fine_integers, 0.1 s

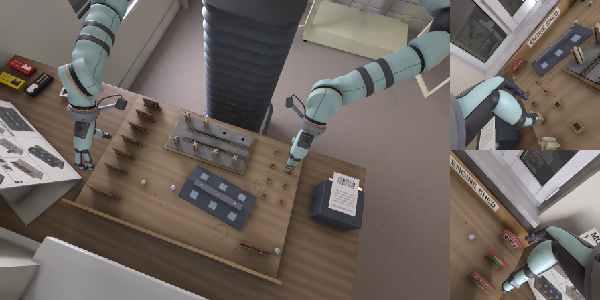R 633 -246 148, 0 0 -100, 100 0 0, 81, tips 13 -10 103, 18 89 104, 3 90 105. L 455 256 106, 2 0 -100, -100 1 -2, 19, tips 12 -18 104, 13 -62 105, 5 -36 62. Base. Camera 770 132 758, -39 -9 -92, -33 94 4
63262,-24563,14803,-22197,-22180,-4,8060,1263,-1037,10329,1783,8902,10426,340,8965,10527,45456,25642,10615,-22003,22252,-263,1890,1244,-1758,10402,1299,-6191,10519,506,-3623,6211,0,0,0

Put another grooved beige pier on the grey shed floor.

63264,-24554,14783,-22190,-22175,-17,8060,1258,-1031,10331,1784,8896,10429,337,8961,10529,45889,28072,9959,-22015,22242,-237,1903,1260,-1795,10403,1217,-6098,10512,506,-3624,6222,9,1,0
